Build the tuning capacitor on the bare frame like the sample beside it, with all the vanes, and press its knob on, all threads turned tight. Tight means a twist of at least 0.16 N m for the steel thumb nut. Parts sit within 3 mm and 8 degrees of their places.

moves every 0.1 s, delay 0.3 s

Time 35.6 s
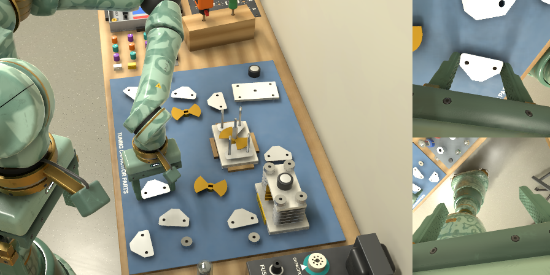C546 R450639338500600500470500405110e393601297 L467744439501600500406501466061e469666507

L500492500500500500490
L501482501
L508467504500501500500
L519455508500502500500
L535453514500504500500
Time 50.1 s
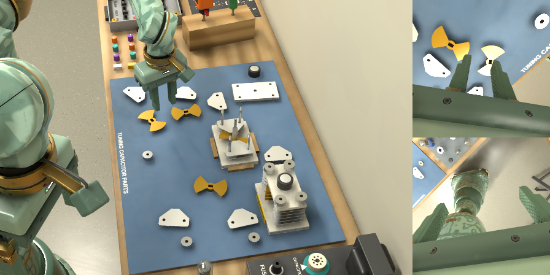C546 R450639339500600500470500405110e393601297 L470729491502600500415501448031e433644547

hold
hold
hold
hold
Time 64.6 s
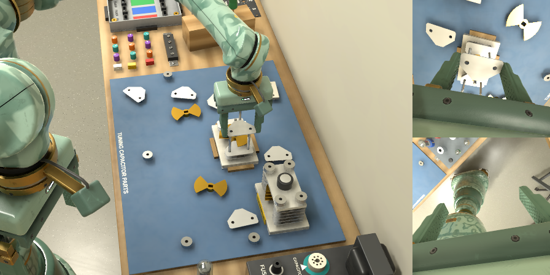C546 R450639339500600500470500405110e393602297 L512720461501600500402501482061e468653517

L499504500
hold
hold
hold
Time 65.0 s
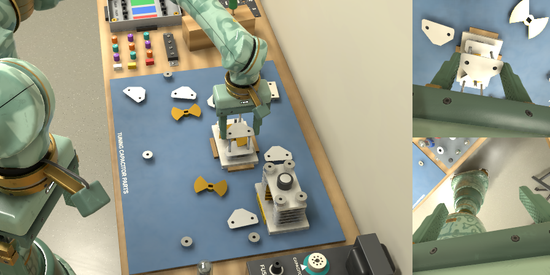C546 R450639338500600500470500405110e393602297 L512723463501600500402501482061e467655518

L500503500
L500507500
L499513500
L499518500
L499519500
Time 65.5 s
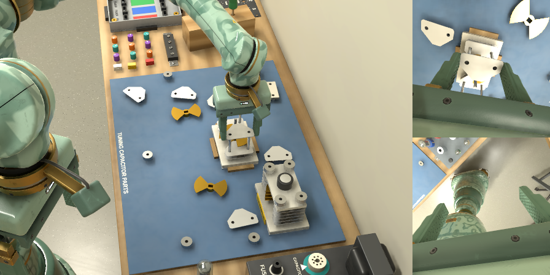C546 R450639339500600500470500405110e393602297 L512724462501600500402501482061e467655518

L499517500
L500511500
L500506500
hold
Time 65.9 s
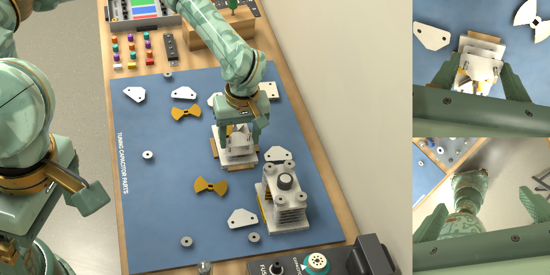C546 R450639339500600500470500405110e393602297 L512731462501600500402501482061e467658516

L499500500
hold
hold
L500500500500500500510
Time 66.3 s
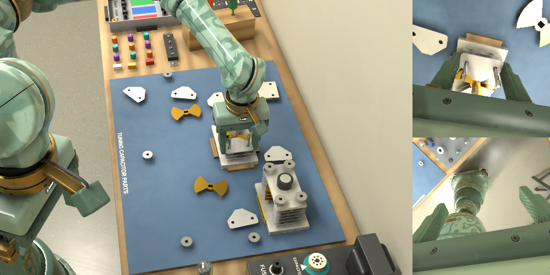C546 R450639339500600500470500405110e393602297 L512735462501600500402501482061e467660516

L500500500500500500509
hold
hold
L499497501
L499487502500501500500
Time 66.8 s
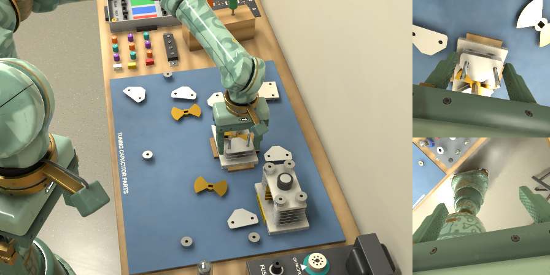C546 R450639339500600500470500405110e393602297 L512735462501600500402501482070e467660516

L499476505500505500500
L496472517500516500500
L493474530500529500500
L491484543500541501500
L489495552500549501503
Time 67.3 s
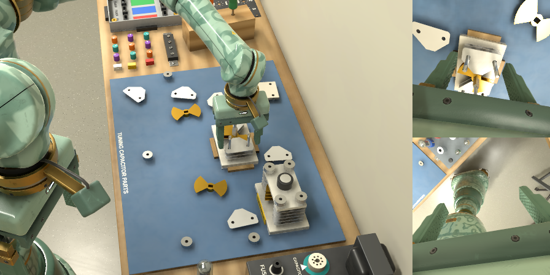C546 R450639338500600500470500405110e393602297 L512729463501600500401501486070e466658518

L488500556500553500500
L488501555500553500500
L489508552500550500500
L490517547500545500500
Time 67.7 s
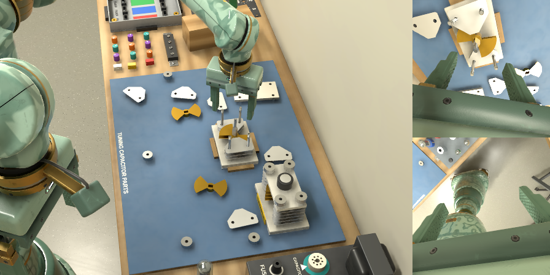C546 R450639339500600500470500405110e393602297 L508722481500600500410500543070e457653530

L493527533500533500500
L496533519501519500500
L498525508501508500500
L499512502e503500498
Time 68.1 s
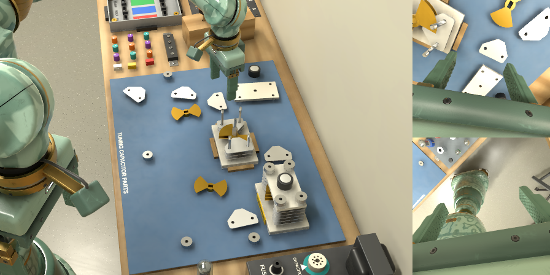C546 R450639339500600500470500405110e393602297 L504726504500600499464501593073e444650541

L500504500
L500500500500500499500
hold
hold
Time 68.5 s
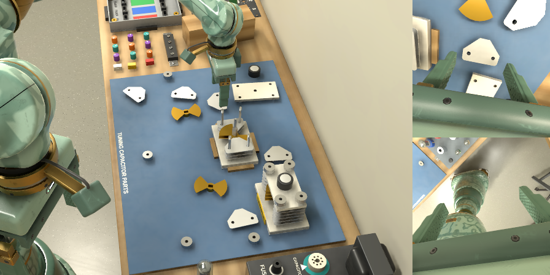C546 R450639339500600500470500405110e393602297 L503737509500600500480500598073e444652540

L499503499
L499506500
L499511500
L500514500
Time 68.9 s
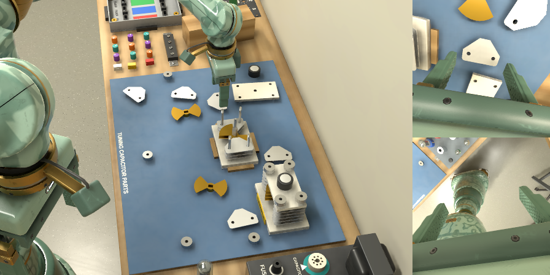C546 R450639339500600500470500405110e393601297 L503737510501600500480500598073e444652540

L500511500
L500507500
L500503500
L499501500500500500460
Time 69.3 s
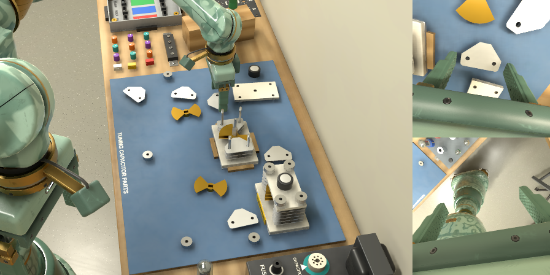C546 R450639339500600500470500405110e393601297 L503742509501600500480500598073e445654539

L499500500500500500460
L500499500500500500490
L500499500500500500490
L500498500500500500490
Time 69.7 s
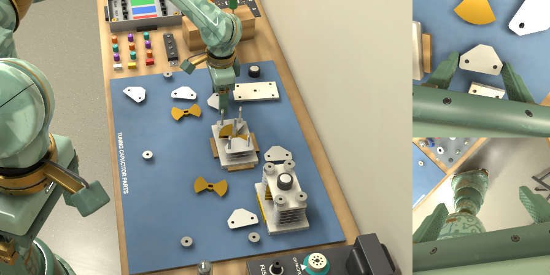C546 R450639339500600500470500405110e393601297 L503744509501600500480500598067e446654539

L499492500
L500482499500498500500
L501467495500491500500
L502455489500483500500
L504453480500469501500
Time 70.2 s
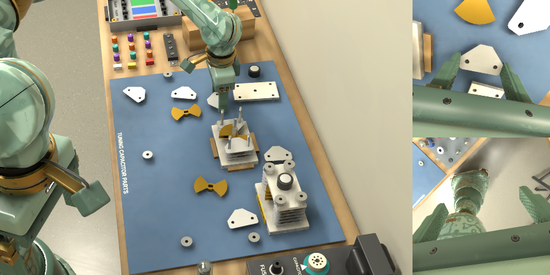C546 R450639339500600500470500405110e393601297 L503742509501600500480500598061e445654539

L506459471500456501500
L508473467500449500500
L508488466500447500500
L507496465499447500500
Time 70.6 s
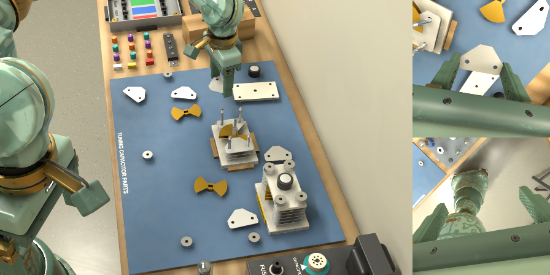C546 R450639339500600500470500405110e393601297 L504725505501600500454500589061e444649541

L507499467500449500500e521501483
L506499473500459500500
L504499481499471500500
L501500491499483500500
